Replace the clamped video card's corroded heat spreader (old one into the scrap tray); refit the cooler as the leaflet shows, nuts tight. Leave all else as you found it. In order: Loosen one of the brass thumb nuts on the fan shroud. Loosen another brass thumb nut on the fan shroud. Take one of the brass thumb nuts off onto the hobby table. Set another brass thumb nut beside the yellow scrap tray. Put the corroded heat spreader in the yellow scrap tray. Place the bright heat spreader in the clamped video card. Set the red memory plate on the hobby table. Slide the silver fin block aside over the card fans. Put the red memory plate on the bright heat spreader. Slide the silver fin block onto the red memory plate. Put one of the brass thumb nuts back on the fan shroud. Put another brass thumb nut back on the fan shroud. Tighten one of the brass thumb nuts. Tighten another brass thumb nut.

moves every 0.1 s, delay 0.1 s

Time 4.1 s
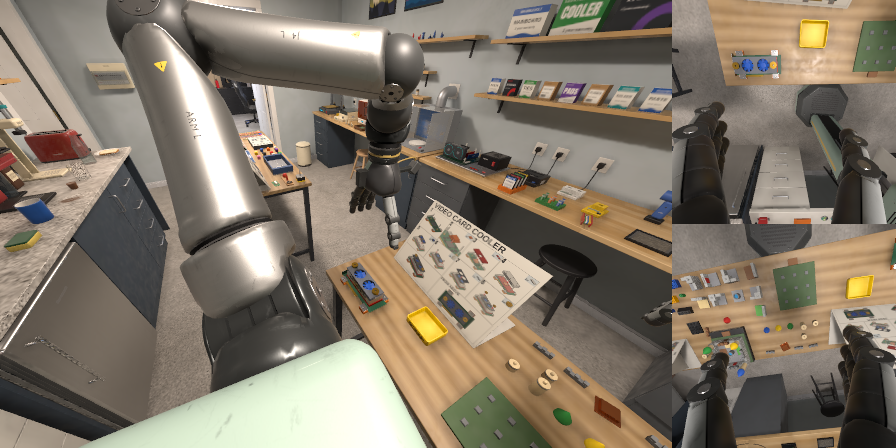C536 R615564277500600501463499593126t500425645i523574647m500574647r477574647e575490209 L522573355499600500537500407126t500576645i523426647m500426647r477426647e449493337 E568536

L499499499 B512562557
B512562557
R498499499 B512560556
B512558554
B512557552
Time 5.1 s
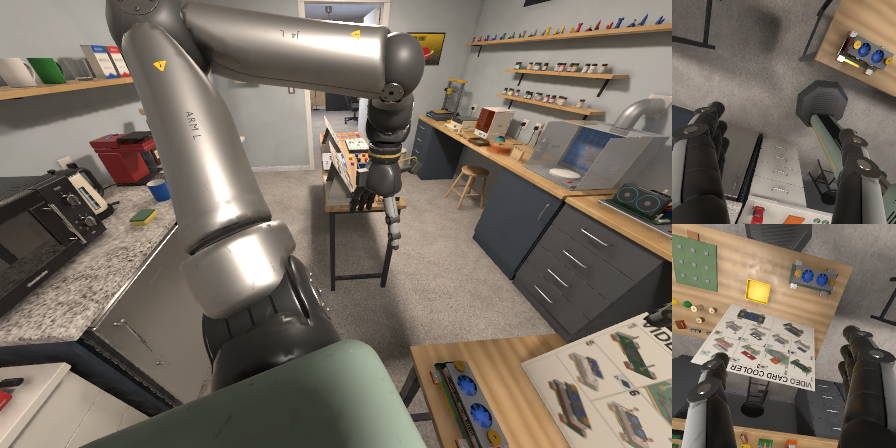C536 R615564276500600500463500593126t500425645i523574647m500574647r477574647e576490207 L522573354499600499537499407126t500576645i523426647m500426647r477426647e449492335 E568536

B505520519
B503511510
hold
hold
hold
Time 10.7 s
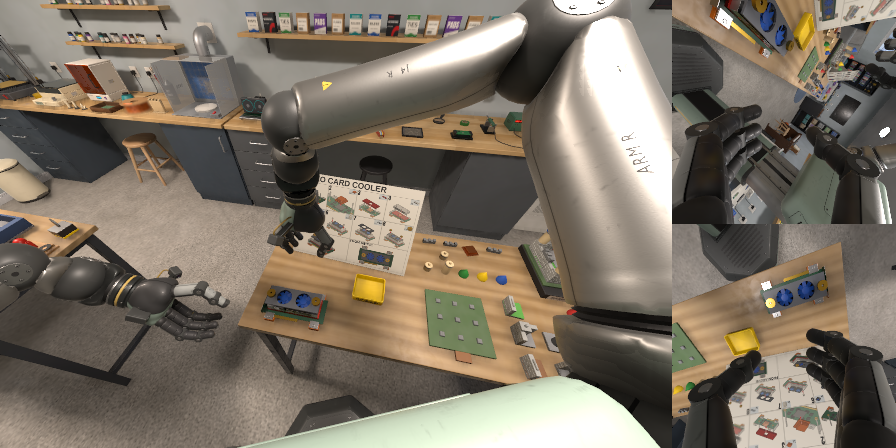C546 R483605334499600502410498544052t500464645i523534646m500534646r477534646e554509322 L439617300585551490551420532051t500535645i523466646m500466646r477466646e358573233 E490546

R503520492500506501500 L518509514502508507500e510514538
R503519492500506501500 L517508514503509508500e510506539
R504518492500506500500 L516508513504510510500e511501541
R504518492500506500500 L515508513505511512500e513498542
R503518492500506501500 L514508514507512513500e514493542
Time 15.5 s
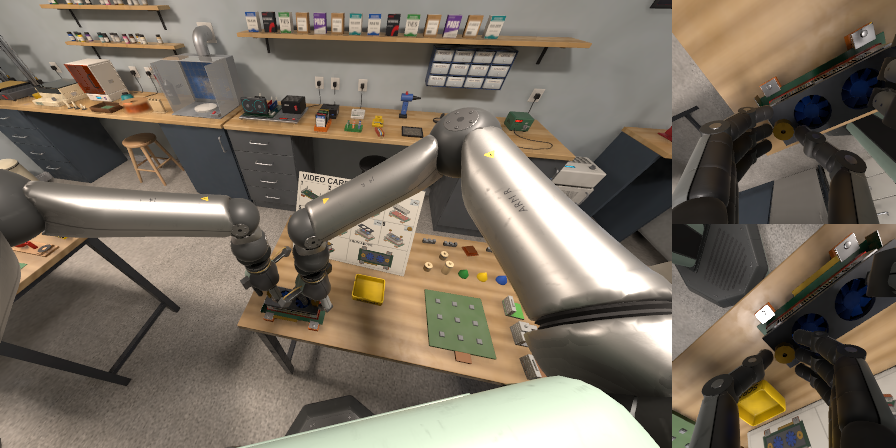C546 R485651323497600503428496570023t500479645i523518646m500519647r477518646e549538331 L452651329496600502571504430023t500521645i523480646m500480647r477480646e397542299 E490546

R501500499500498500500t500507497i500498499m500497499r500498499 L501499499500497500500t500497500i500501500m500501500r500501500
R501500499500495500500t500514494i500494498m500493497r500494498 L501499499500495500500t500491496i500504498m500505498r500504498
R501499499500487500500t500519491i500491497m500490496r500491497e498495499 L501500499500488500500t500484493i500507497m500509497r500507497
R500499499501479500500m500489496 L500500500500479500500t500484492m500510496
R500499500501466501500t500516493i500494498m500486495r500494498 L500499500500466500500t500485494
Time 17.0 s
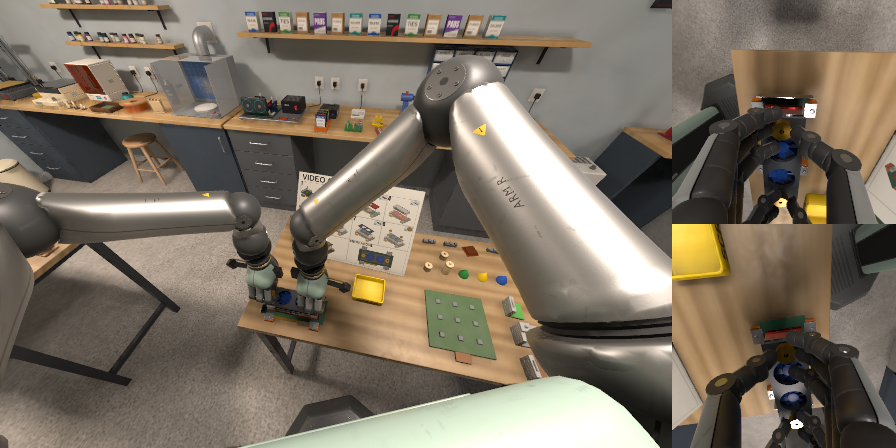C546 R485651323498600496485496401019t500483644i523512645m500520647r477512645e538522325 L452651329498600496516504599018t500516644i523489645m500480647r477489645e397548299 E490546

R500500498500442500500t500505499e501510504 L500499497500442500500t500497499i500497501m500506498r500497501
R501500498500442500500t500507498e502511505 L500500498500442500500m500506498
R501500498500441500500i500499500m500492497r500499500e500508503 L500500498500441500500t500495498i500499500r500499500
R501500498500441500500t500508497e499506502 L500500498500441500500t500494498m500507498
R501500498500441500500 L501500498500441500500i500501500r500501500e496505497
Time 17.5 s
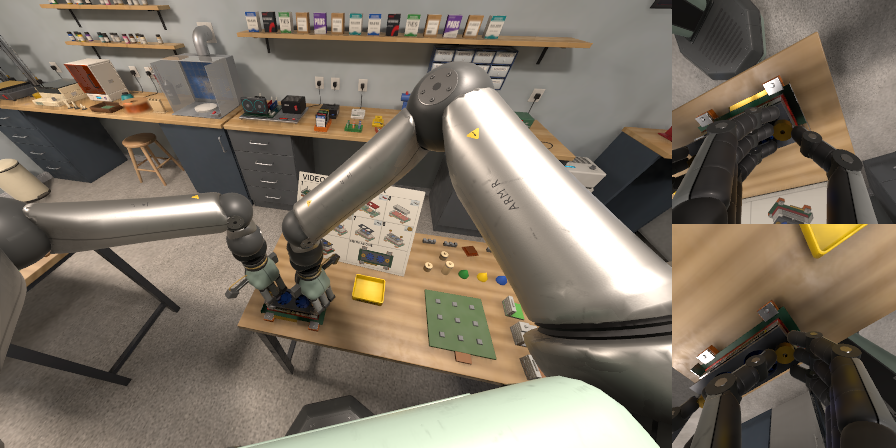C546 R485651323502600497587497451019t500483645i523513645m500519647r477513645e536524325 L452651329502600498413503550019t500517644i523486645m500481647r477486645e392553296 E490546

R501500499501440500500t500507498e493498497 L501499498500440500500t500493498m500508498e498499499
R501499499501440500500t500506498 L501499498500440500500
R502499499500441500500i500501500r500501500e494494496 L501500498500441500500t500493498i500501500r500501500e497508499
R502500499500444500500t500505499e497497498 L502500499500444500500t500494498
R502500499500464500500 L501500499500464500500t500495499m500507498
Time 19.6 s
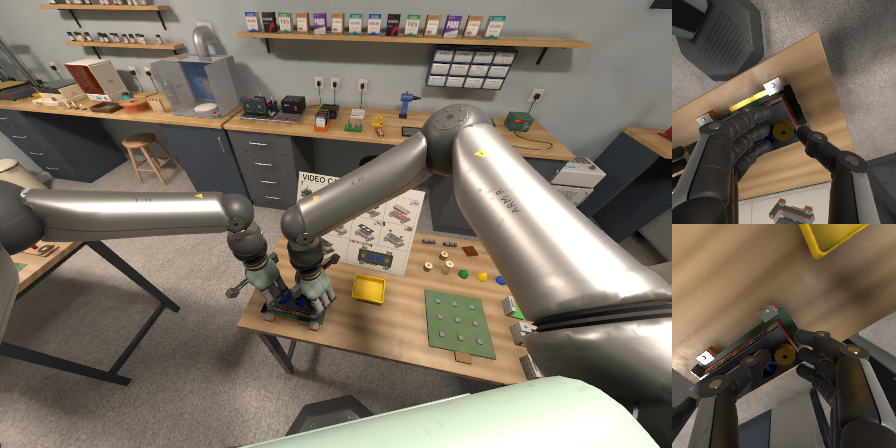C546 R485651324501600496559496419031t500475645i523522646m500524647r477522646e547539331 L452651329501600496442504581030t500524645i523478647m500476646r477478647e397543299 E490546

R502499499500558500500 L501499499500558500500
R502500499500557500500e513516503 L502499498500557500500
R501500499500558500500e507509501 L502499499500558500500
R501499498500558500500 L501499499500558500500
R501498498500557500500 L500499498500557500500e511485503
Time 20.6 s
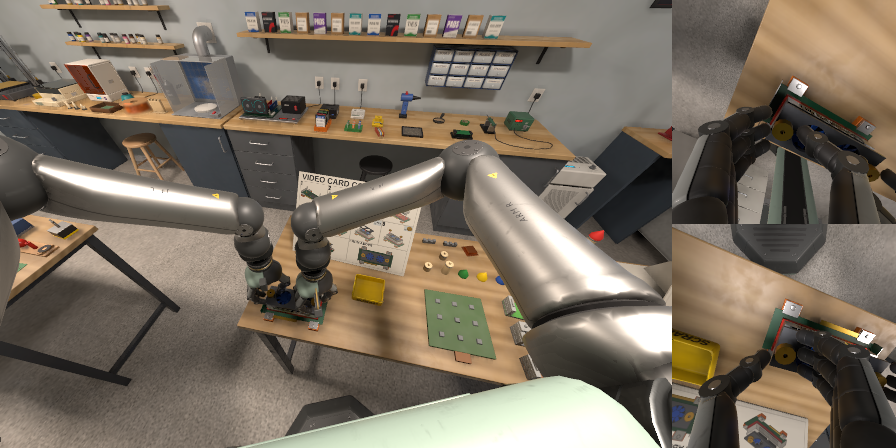C546 R486651323495600500400495498030t500475645i523522646m500523647r477522646e556553332 L452651329495600500600505501030t500524645i523477647m500477647r477477647e404533302 E490546

R500499498500556500500e492491500 L500499499500556500500e497503499
R500499498500556500500 L500499498500555499500
R500499499500535500500 L500499498500535499500
R501500499500514500500 L501499499500514500500
hold
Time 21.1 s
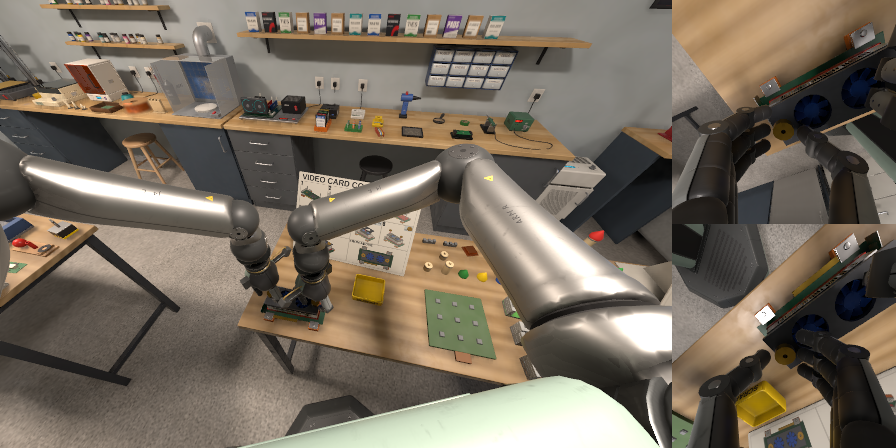C546 R486651323497600503431496573030t500475645i523522646m500523647r477522646e555553332 L452651329497600502568504427030t500524645i523477647m500477647r477477647e403532301 E490546

hold
Rt500502500i500499500m500498500r500499500 Lt500498500i500501500m500501500r500501500
R500499499500499500500t500505500i500496500m500495500r500495500 Lt500495500i500505500m500505500r500505500
Ri500495500m500495500 L500499499501499500500
R500499499501498500500t500505500m500495500r500495500 L500499499501498500500t500495500i500505500m500505500r500505500
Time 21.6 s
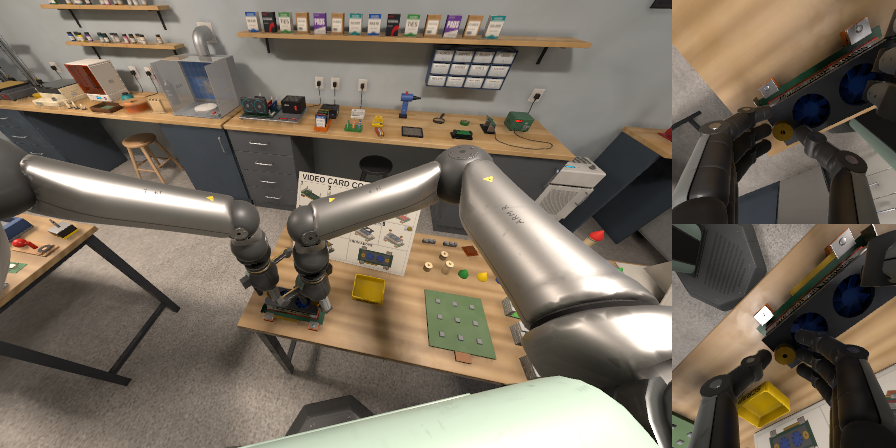C546 R485651323497600503433496574024t500478645i523520646m500520647r477519646e554553332 L452651329496600503567504426024t500521645i523481647m500480647r477481647e403532301 E490546

R501499499501497500500t500501500i500500499m500499500r500500499 L500499499500497500500t500498500i500501500m500501500r500501500
R501499499500495500500t500505498i500499499m500497499r500499499 L501499499500495500500t500494498i500503499m500503499r500502499
R501499499500488500500t500510496i500496499m500494498r500496499e499495501 L501499499500488500500t500489496i500505498m500506498r500505498
R501499499500479500500t500514494i500494498m500492497r500494498 L501499499500479500500t500486494i500506497m500508497r500506497
R500499499500466500500t500512495 L501499500500466500500t500488495i500505498r500505498e501506502
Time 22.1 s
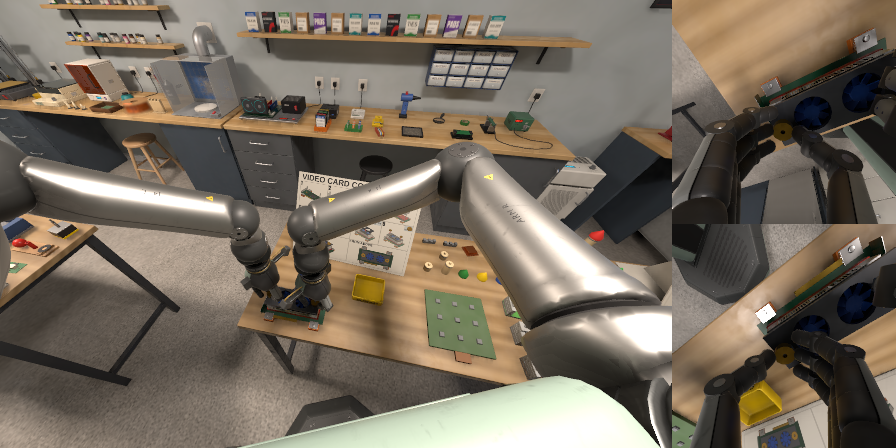C546 R485651323497600503423496563020t500482644i523516645m500519647r477516645e554552332 L452651328496600502577504436019t500517644i523485645m500481647r477485645e403533301 E490546

R500499500500455500500t500512496i500495499m500490497r500495499 L500499501500455500500t500488495i500504499m500510497r500504499
R500499500500449500500i500497500m500489497r500497500e499487500 L500499501500449500500t500489496
R499499500500445500500 L500499500500445500500m500511497
R499499500500445500500m500488496 L499499500500445500500t500490496
R499499500500444500500t500510496e492486498 L499499500500444500500t500491497i500500501m500511497r500500501
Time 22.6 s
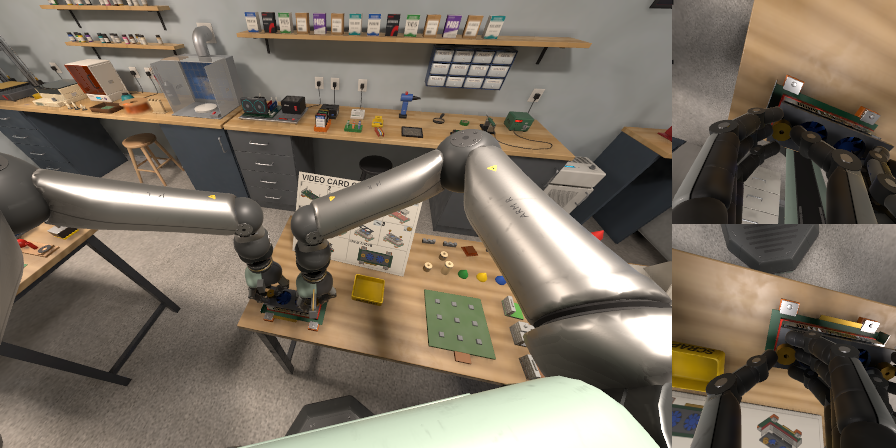C546 R486651323496600500402496479018t500484644i523511644m500520647r477510644e553546332 L452651329495600499598505520018t500516644i523490644m500480647r477490644e401538301 E490546

R499499499500445500500t500508497i500501500m500490497r500501500 L499499499500445500500t500493497i500499501m500510497r500499501e496511499
R499499499500445500500t500507498i500501501m500491498r500501501 L499499499500445500500t500494498i500498501m500508498r500498501
R499499499500444500500t500506498i500502501m500492498r500502501 L499499499500444501500t500495498m500507498
R499499499500445500500t500506498m500491498 L500499498500445500500t500496499i500497501r500498501
R500499498500445500500t500505498m500492498e484485495 L500499498500445500500r500498501
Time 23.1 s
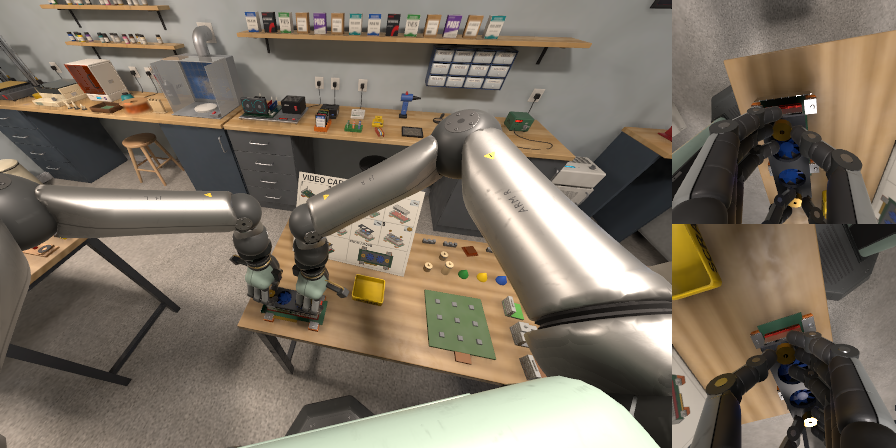C546 R485651324497600497469496405019t500483644i523512645m500520647r477512645e549539331 L452651329497600496532505595019t500517644i523489645m500480647r477488645e398545300 E490546

R500499498500445500500t500504499i500502500m500493498r500502500 L500499498500445500500t500496499e493509497
R500499498500444500500 L500499498500444500500
R500500499500445500500t500504499m500493498 L500500498500445500500t500496499i500499500r500499500
R501499499500446500500 L500500499500446500500t500496499m500505499
R501499499501444500500t500506498m500492498e484485491 L501499499500444500500t500497499m500504499r500499500e498501498
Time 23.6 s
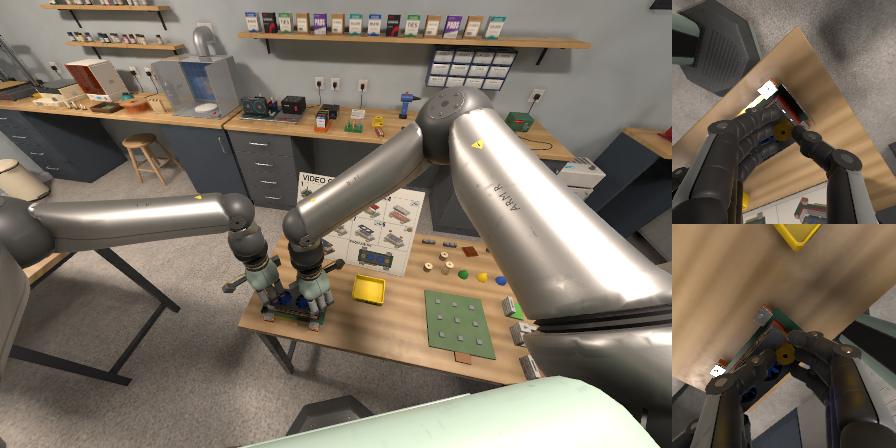C546 R485652323502600497573496432020t500482645i523514645m500519647r477513645e539529328 L452652329501600497427503569019t500518645i523486646m500481647r477486646e393553297 E490546

R501500499501445500500t500507498i500499500r500499500e487490493 L501499498500445500500m500505499r500499500
R501499499500446500500e494496497 L501499498500446500500
R501500499499445500500e500502501 L501500499499445500500e498508498
R501500499500446500500t500506498 L502500499499446500500t500495498m500506498e500499500
R502499499500446501500t500505498m500493497e501499500 L502499499500446500500r500501500e501497501
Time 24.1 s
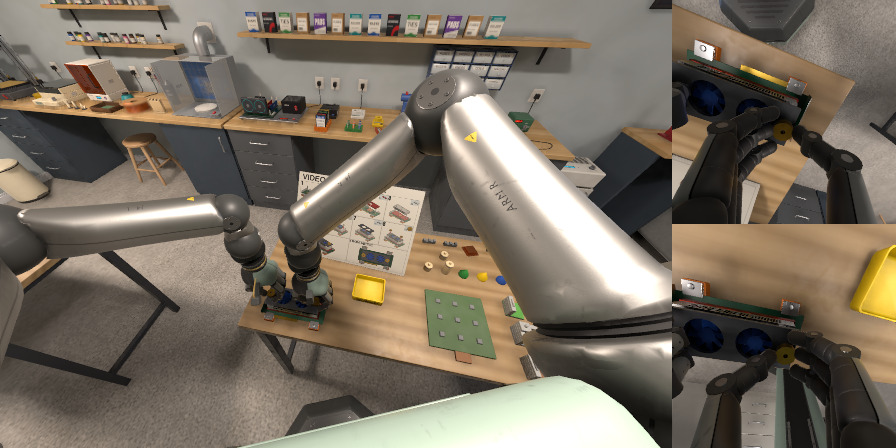C546 R485651323503600501596497529019t500483645i523513645m500519647r477513645e535525325 L452651329503600500404502472019t500518645i523486646m500481647r477486646e391552296 E490546

R502499500500450501500t500504499i500501501m500493498r500501501 L502499499500449500500
R502500500500468500500m500494498 L502500499500468500500t500494498i500501500m500506498
Rm500493498 L501499500500488500500
Rm500494498 L501499500t500493498r500501500
Rt500504499i500501500m500495499r500501500
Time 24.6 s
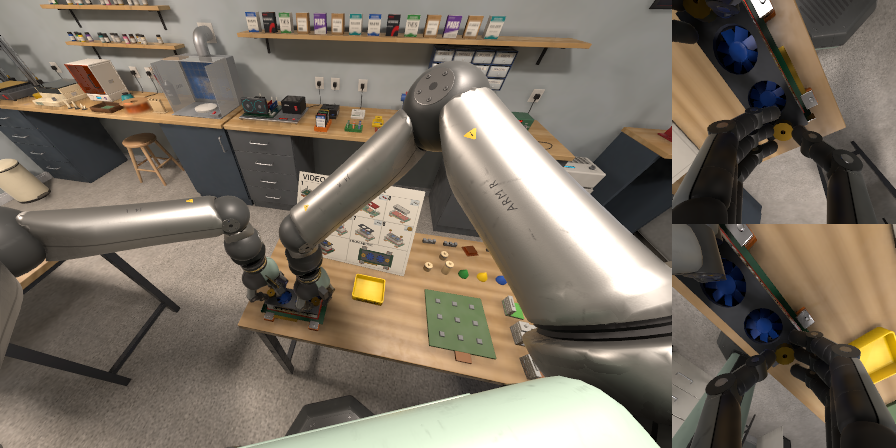C546 R485651323502600502571497570019t500482645i523514646m500519647r477514646e535524325 L452651329502600502428503430019t500518645i523487646m500481647r477487646e391554296 E490546

Rt500503499
Lt500494498
R501500500500502500500t500501499m500498499 L501499500500503501500t500497499m500503499
R501500500500507500500t500501500i500499500m500500499r500499500 L501499500500507501500t500500499m500501500
R501500500500516500500t500499500i500500501m500501500r500500501 L501500500501516500500t500501500i500499500m500499500r500499500
R501500500500527500500i500501500m500501500r500501500 L501500500501528500500r500498500
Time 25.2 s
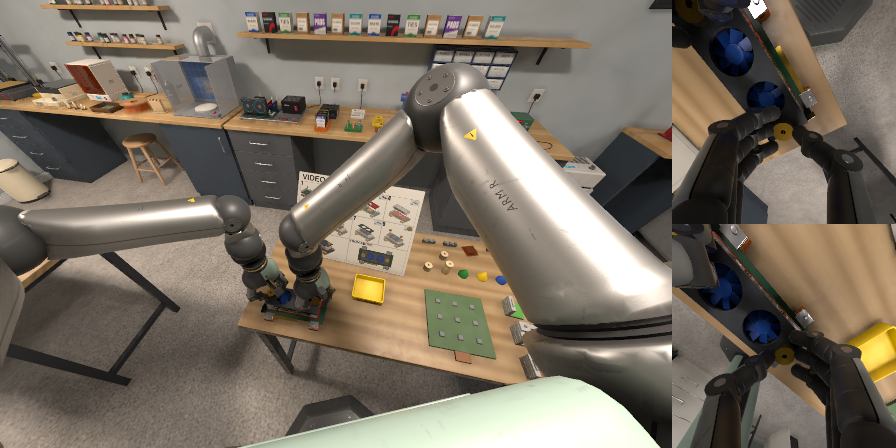C546 R485651323503600502577497564021t500481645i523515646m500519647r477514646e535524325 L452651329502600501423502436021t500519645i523487646m500481647r477487646e391554296 E490546

R501499500501540500500t500499500i500502500m500502500r500502500 L501499500500540500500t500501500i500498500m500498500e503491504
R501499500501551500500t500499500 L501499500500550500500t500501500i500498500r500498500
R501500500500556500500t500495500i500506500m500505500r500506500 L501499500500556500500t500505500i500494500m500495500r500494500
R501500499500556500500i500506500r500507500 L501499499500557500500i500493501r500493501e509488505
R501499499500558500500m500502500 L501499499500558500500m500497500r500493501
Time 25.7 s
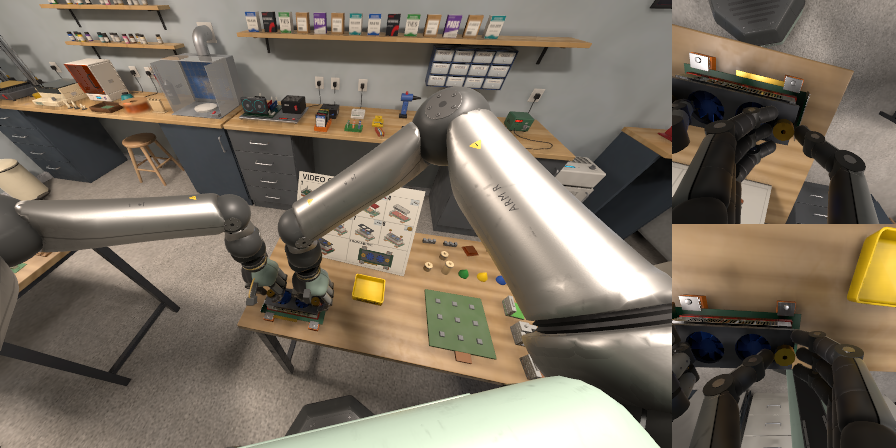C546 R485651324503600499599497484028t500478645i523518646m500523647r477518646e540531328 L452651329502600499402503517027t500522645i523483646m500477647r477483646e392549296 E490546

R501499499500558500500t500499499i500503500 L501499499500558500500i500496501m500501500
R501500499500559500500e513516505 L502499499500559500500
R502500499501559500500 L501499500500559500500i500498500
R502499499501557500500m500499500 L501499499500557500500r500499500
R501499499500558500500 L501499499500558500500e514485506
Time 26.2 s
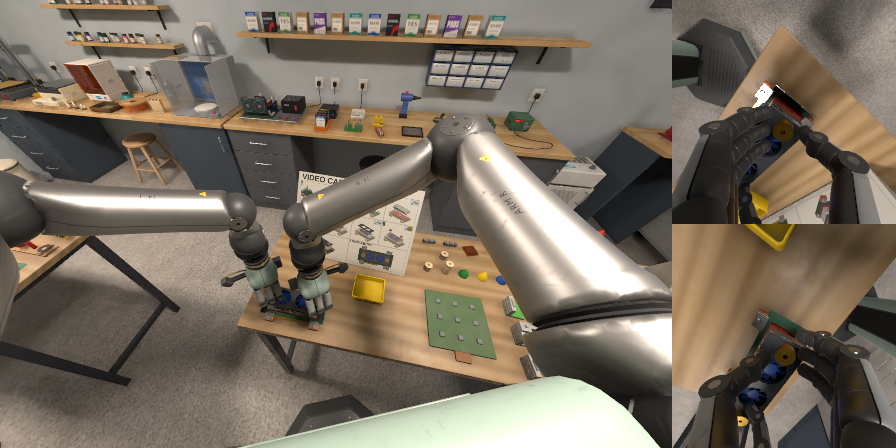C546 R485651323500600497520497402031t500476645i523522646m500524647r477523646e549542332 L452651329499600496480504598030t500525645i523477647m500477647r477478647e398542300 E490546

R501499499500559500500 L502499499500559500500
R501500499500558500500 L502499499501558500500
R501500498500557500500e508513501 L501499498500558500500
R501499498500559500500 L500499498500559500500
R501499498500558500500 L500499498500557500500e504495501
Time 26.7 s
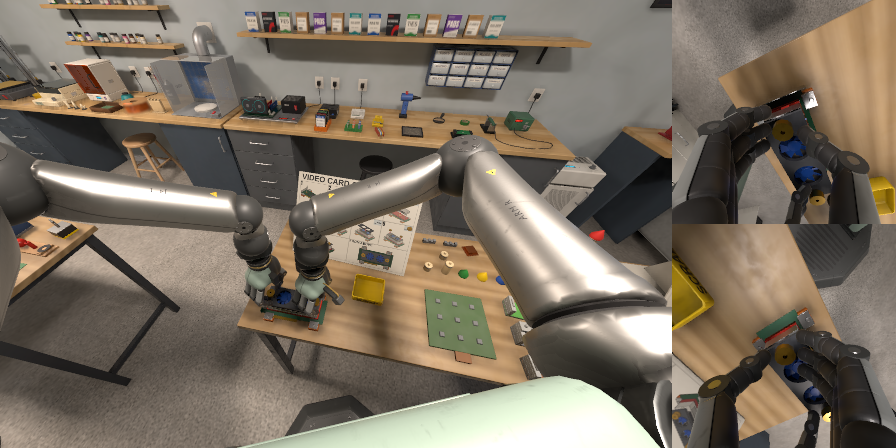C546 R485651323496600498429496430030t500476644i523522646m500523647r477523646e554549332 L452651329495600497572505569030t500525645i523477647m500477647r477477647e403535301 E490546

R501500498500558500500 L501499498500558500500
R500500499500558500500e500502500 L500499499500559500500e499502500
R500499498500558500500e497497500 L500499499500558500500
R500498498500558500500e496497500 L499500497500557499500e495503498
R500499498500558500500e495498500 L500499498500558500500e494503498
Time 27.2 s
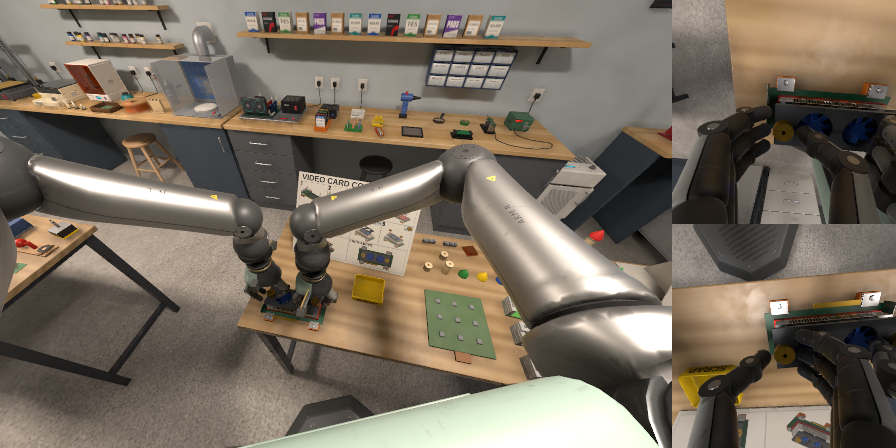C546 R485651323496600501405496532030t500476644i523523646m500523647r477523646e556553332 L452651329495600501595505468030t500525645i523477647m500477647r477477647e404533301 E490546

R500500499500545500500 L500499499500545500500
R500500499500522500500 L500499499500523500500
R501499499501505500500
hold
hold
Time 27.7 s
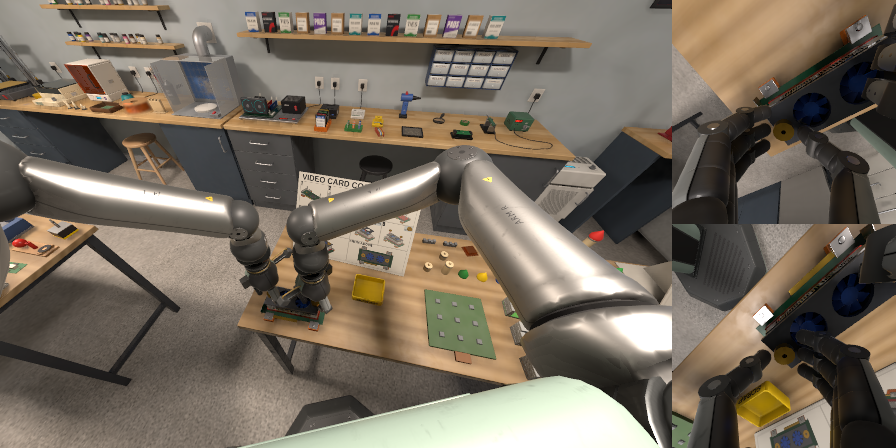C546 R485651323497600504434495575030t500476644i523522646m500523647r477523646e554553332 L451651329496600502566504425030t500525645i523477647m500477647r477477647e403533301 E490546

hold
Rt500502500i500497500m500496499r500497500 Lt500496500i500503500m500504500r500504500
R500500499t500504500i500496500m500494499r500496500 L501500499500499500500t500495500i500505500m500506500r500505500
R500500499500499500500i500496500m500495500r500496500 Lt500495500r500505500
R500499499500498500500t500504500i500496500m500496500r500496500 L501499500500499500500t500495500i500505500m500504500r500504500
R501499499500497500500t500504500i500497500m500501500r500497500 L501499499500497500500t500498499i500500499m500502499r500501500
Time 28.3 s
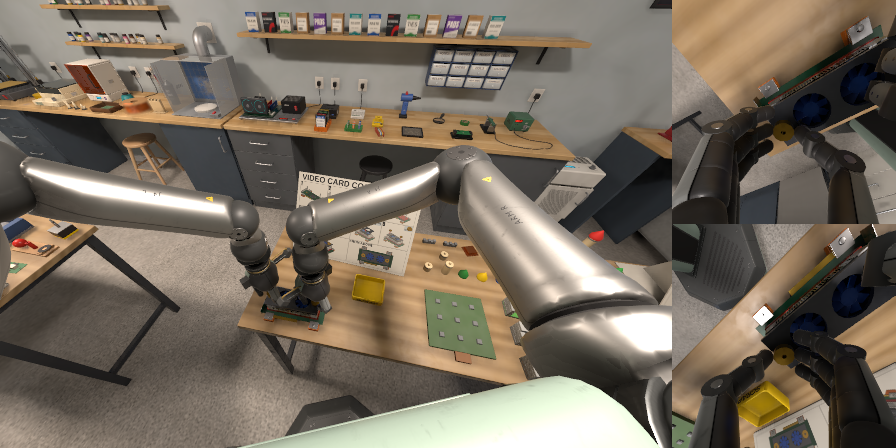C546 R485651323497600503433496574023t500479644i523519646m500519647r477519646e554553332 L452651329496600502567504426022t500521645i523481647m500481647r477482647e403533301 E490546

R501499499500495500500t500502500i500499500m500499500r500499500 L501499499500495500500t500494498i500502499m500504498r500502499
R501499499500488500500t500507497i500497499m500496498r500497499 L501499499500488500500t500489495i500504498m500507497r500504498
R501499499500479500500t500512495i500495498m500492497r500495498e500494501 L501499499500479500500t500488495i500505499m500508497r500506498
R501500500500466500500m500491497 L501499500501466500500t500487495i500506499m500510497r500506498
R500499500500454500500t500512496i500495499m500490498r500495499 L500498500501454500500t500489496m500511497
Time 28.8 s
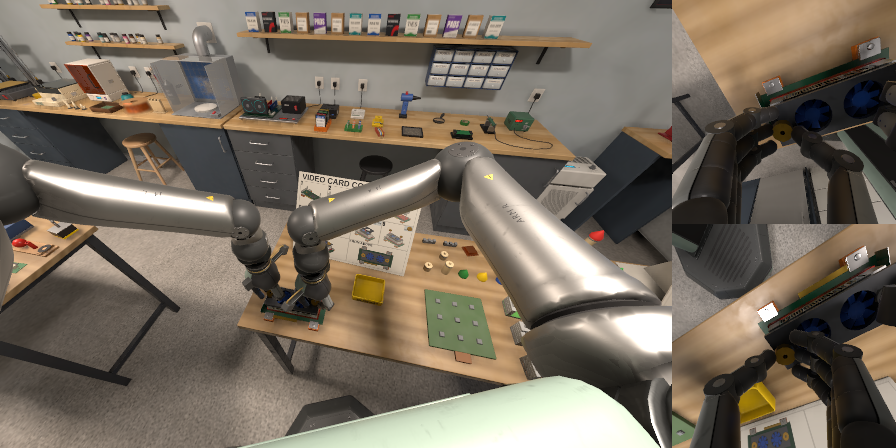C546 R485651323497600503416496555019t500482644i523514645m500519646r477514645e554552332 L452651328496600502583504445019t500517644i523486645m500481647r477487645e402534301 E490546

R500499500500448500500t500511496m500490497e499487500 L500498500500448500500t500489496m500512497e498510501
R500499500500447500500m500489497 L500499501500446500500r500502500
R499499500500445500500t500511496i500498499m500488496r500498499 L500499500500445500500r500501500
R499499500500444500500t500510497i500499500m500488497r500499500e494486499 L499499500500445500500t500491497
R499499500500445500500 L499499500500446500500t500492497i500499500m500510497r500499500
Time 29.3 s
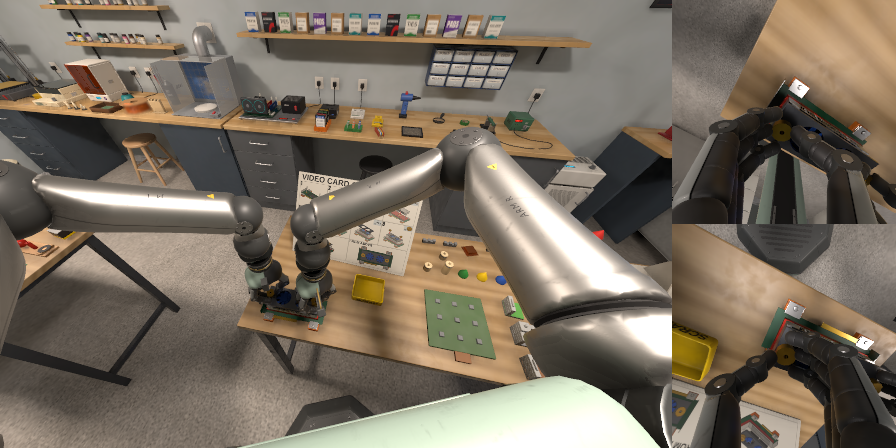C546 R485651323496600499409496459019t500483644i523510644m500519647r477510644e553546332 L452651329495600499592505540018t500516644i523489644m500481647r477490644e400541301 E490546

R499499499500445500500t500509497 L499499499500445500500t500493498r500498501
R499499499500445500500m500489497e488485497 L500499499500444500500t500494498m500509497e496511498
R499499499500445500500t500507498i500501501m500491498r500501501 L500499499500445500500t500495498i500498501m500510497r500498501
R499499499500445500500t500505498i500502501m500492498r500502501 L500499498500445500500m500508498
R500500499500444500500t500504499i500503501m500493498r500503501e484485495 L500499498500444500500t500496499
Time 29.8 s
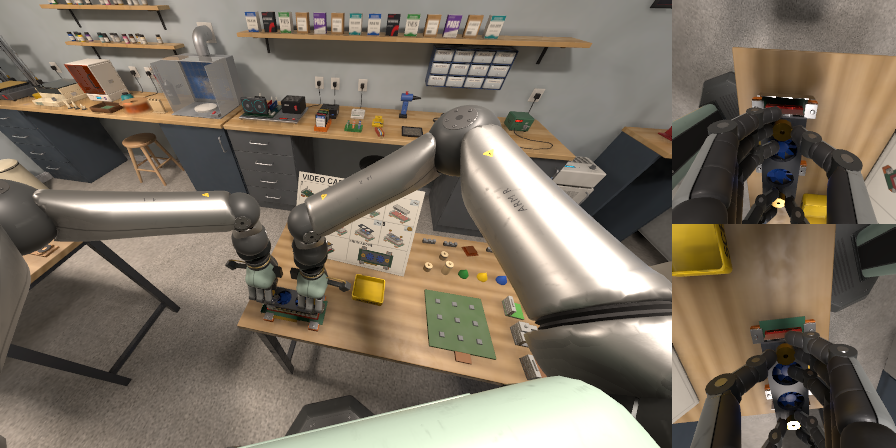C546 R485651324498600496488496401019t500483644i523510645m500519647r477511645e548537331 L452651329498600496513504599019t500517644i523488645m500481647r477488645e397547299 E490546

R500500498500444500500t500503499 L500499499500445500500m500508498
R500499498500445500500t500502499i500503500m500494498r500503500e490494497 L500499499500445500500i500499500e495507497
R500499499500446500500e484486493 L500499499500445500500t500494498e498498499
R501500499500445500500i500501500m500493498r500501500 L501499499500445500500t500495498
R501499499501444500500t500506498i500499500m500492498r500499500 L501499498500444500500t500495499r500499501
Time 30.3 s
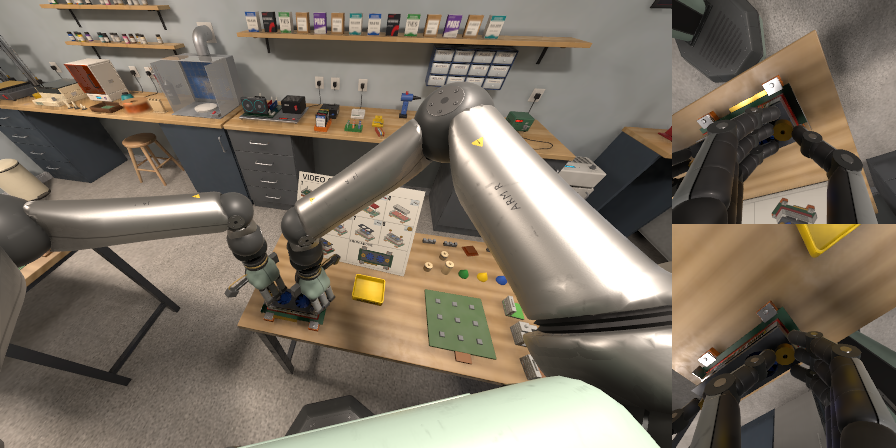C546 R485651323503600497586497448020t500482644i523514645m500519647r477514645e538527327 L452651329502600498415503553019t500518645i523486645m500481647r477488645e392551297 E490546

R500499499500445500500t500510497i500497499m500490497r500497499e492494496 L501500498500444500500e496509497
R501500499500446500500t500511496i500496499m500489497r500496499e498502500 L501500499500446500500e500497500
R502500499500446501500e500500500 L501499499499446500500t500496499m500507498
R502500499500445501500t500508497i500499500m500491497r500499500e500499500 L502499499500445500500t500497499i500499501m500506498r500499500
R502500500500449500500t500507498e500500500 L502500499500449500500t500498499e501503500
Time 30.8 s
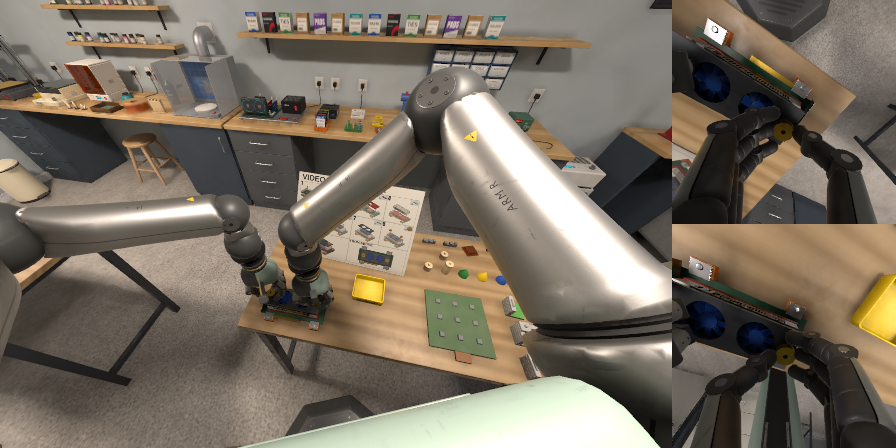C546 R485651323502600501588497548019t500483644i523510645m500519647r477510645e536525326 L452651329502600501412503453019t500519645i523486645m500482647r477487646e391554296 E490546

R502500500500468500500t500505499i500502501m500492498r500502501 L501500499500469500500i500498500m500505498r500498500
Rt500504499m500493498 L501499499500488500500i500499500
Rt500504499i500502501r500502501 Lr500499500
Rt500503499i500502501m500494499r500502501 Lt500495498i500501500m500507498r500501500
Rt500502499m500496499 Lm500506499
R501500500501505500500t500501500i500500499m500499500r500500499 L501499499500505500500t500498500m500502500r500501500
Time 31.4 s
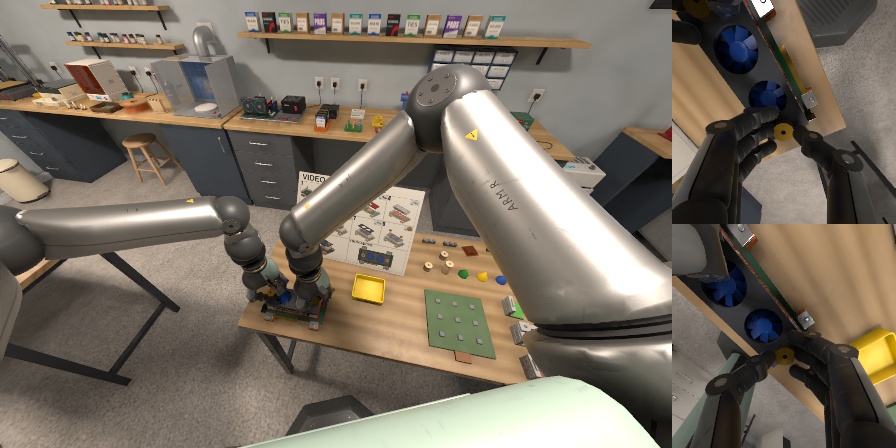C546 R485651323502600502571497571019t500482645i523512646m500519647r477512646e536525325 L452651329502600502428503430020t500519645i523485646m500482647r477485646e391553296 E490546

R501500500501512500500t500501500i500499499m500501500r500499499 L501499500500511500500t500501500i500499500m500499500r500499500
R501500500500522500500t500499500i500500499r500500499 L501500500500522500500i500498500r500498500
R501500500500533500500i500501500m500501500r500501500 L501500500500533500500t500502500m500499499r500497500e503494503
R501499500500546500500t500499500i500502501m500502500r500502501 L501499500500545500500t500502500i500497500m500499500
R501499500500553500500t500497500i500504501m500503500r500504501 L501499500500553500500t500504500i500496500m500497500r500496500e505489504
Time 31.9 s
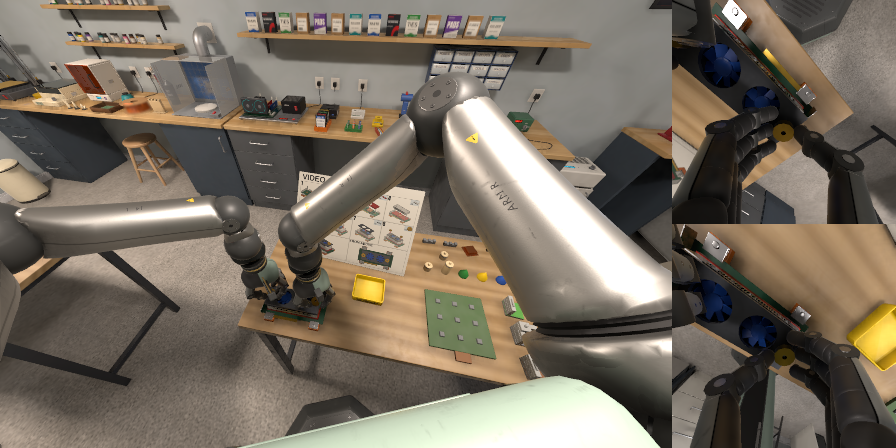C546 R485651323503600501593497536023t500480645i523513645m500520647r477513645e539529327 L452651329503600500406503465023t500521645i523484646m500480647r477484646e392551296 E490546

R502500499500557500500t500495500i500508501m500505500r500508501 L501499499501557500500t500505499i500495500m500495499r500494500
R502499499500557500500i500508501r500508501 L501498499501557500500t500504500i500495501m500497500
R501499499500558500500t500497500m500501500e512515506 L501498499500559500500t500502500m500499500e511487507
R501500499500558500500i500504500m500499499r500504500 L501500500500558501500
R501500500500557500500r500502500 L501500500500557500500
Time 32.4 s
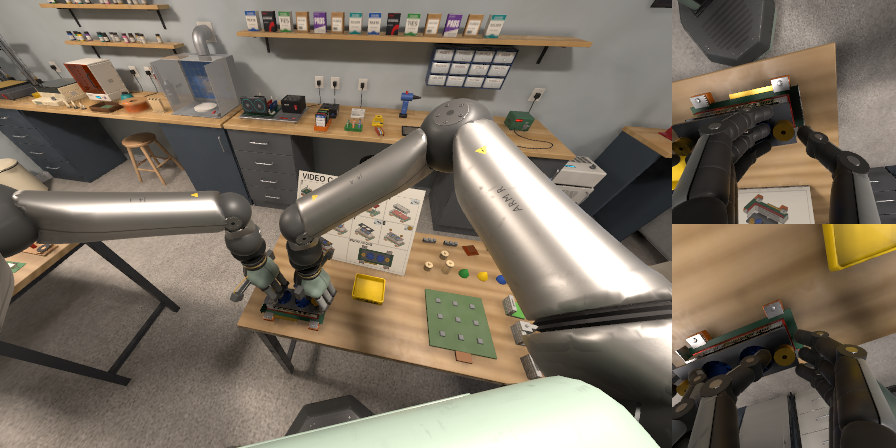C546 R485651323502600497576497436032t500475645i523521646m500525647r477521646e546538331 L452651329501600497424503565031t500525645i523478647m500476647r477478646e396544299 E490546

R501500499500559500500 L501500499500559500500e513487506
R501499499501558500500 L502498500501558500500
R501499499500558500500e511514502 L502498499500558500500
R501499498500557500500 L501499498500557500500
R501499499500558500500 L501499499500558500500
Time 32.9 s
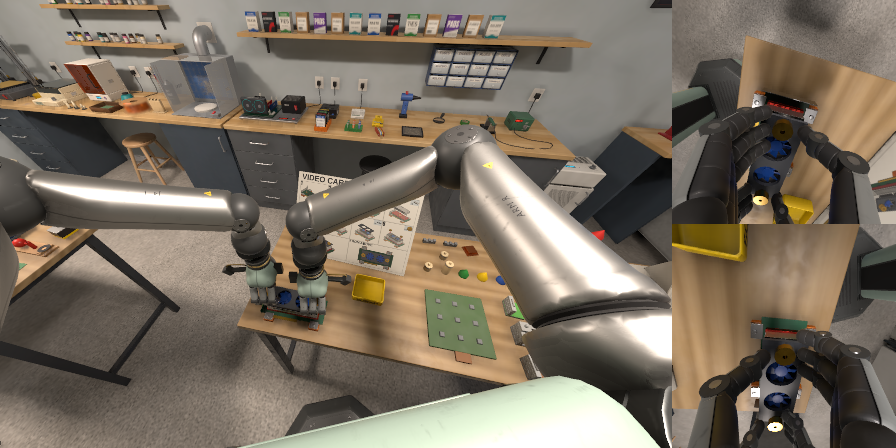C546 R485651324498600496488496401030t500475645i523523646m500523646r477522646e552545332 L452651329498600496512504599031t500525645i523478647m500477647r477478646e401538301 E490546

R501500498500559500500 L501499499500559500500e511486503
R501500498500558500500 L501499499500558500500e506494502
R501499498500558500500 L501500498500558500500
R500499498500558500500e501504500 L500500497500558500500e499502500
R500500498500558500500e498498500 L500499498500558500500
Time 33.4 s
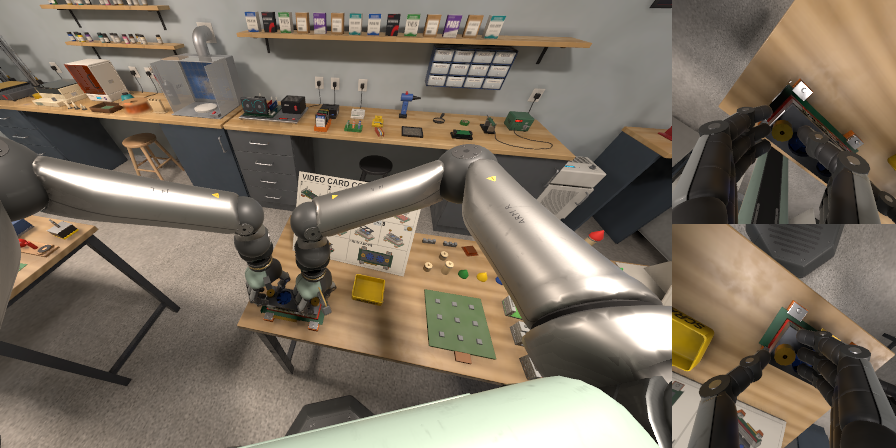C546 R485651323496600499406495465030t500475645i523523646m500523646r477522646e556554332 L452651329495600498594505534031t500525645i523478647m500477647r477478646e405533302 E490546

R499499499500558500500e496498500 L499499498500558500500e494504498
R500499498500558500500e495498500 L500499499500558500500
R500499498500554500500e495500500 L500500499500553500500
R500499499500534500500 L500499499500534500500
R501499499500512500500 L500499498500512500500
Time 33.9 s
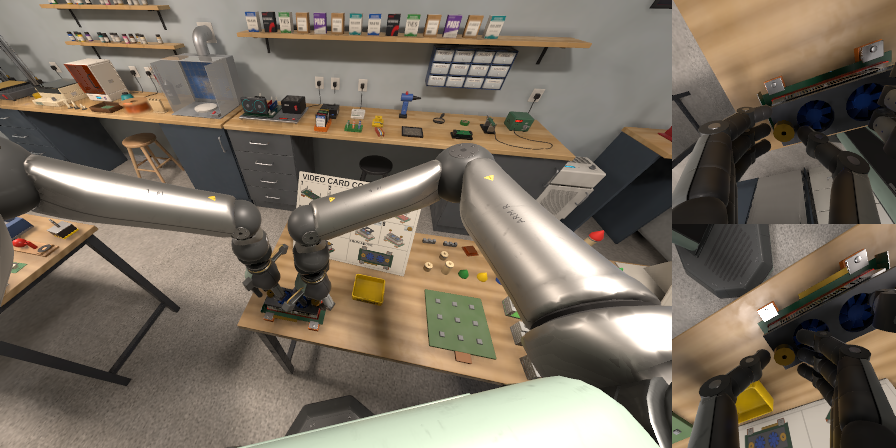C546 R485651323497600503425496566030t500475645i523523646m500523646r477522646e555552332 L452651329496600502575505434031t500525645i523478647m500477647r477478646e404532301 E490546

hold
hold
Rt500503499i500499500m500499500r500499500 Lt500498500i500502500m500503500r500501501
R500500499500499500500t500506499i500496500m500496500r500495500 L501499499t500495500i500505500m500506500r500504501
L501499499500499500500i500505500
R501499499500499500500t500505500i500496500m500496500r500495500 Lt500495500i500505500m500505500r500506500
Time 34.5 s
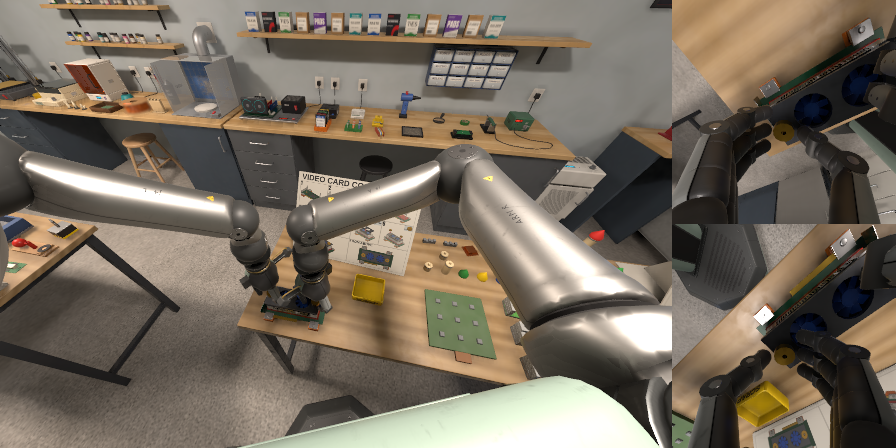C546 R485651323497600503432496573026t500478645i523521646m500521646r477520646e554553332 L452651329496600503568505427025t500523645i523480647m500480647r477479647e404531301 E490546

R501499499500497500500i500496500m500496500 L501499499500497500500t500499499i500501499m500502499r500501499
R501499499500494500500t500503499i500499500m500499500 L501499499500494500500t500496498i500502499m500504498r500502499
R501499499501488500500t500508497i500497499m500496499r500497499 L501499499500488500500t500491496i500504498m500507497r500504498
R501499499501479500500t500513495i500495498m500493498r500494498 L501499499500479500500t500487495i500506498m500509497r500506498
R500499500500466500500m500492497 L501499499500466500500
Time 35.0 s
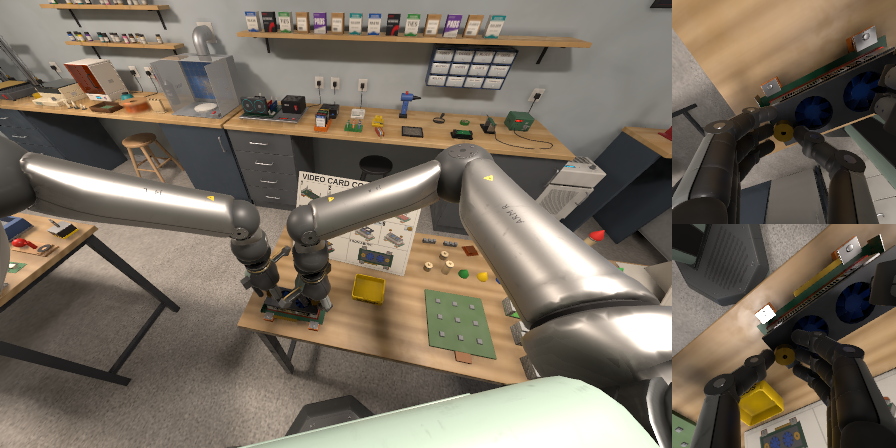C546 R486651323497600503422496562020t500482644i523517646m500520647r477516646e554552332 L452651329496600502578505437020t500519644i523485645m500481647r477484646e403532301 E490546

R500499500500455500500t500513495i500495499m500490497r500495498e499489500 L500499500500455500500t500489496i500504499m500510497r500504499
R500499501500448500500 L500499500500448500500m500512496r500503499
R499499500500445500500m500489497 L500499500500445500500i500502500
R499499500499445500500t500510496r500499500e495487499 L500499500500445500500
R499499500499446500500t500509497 L500499500500446500500m500513496
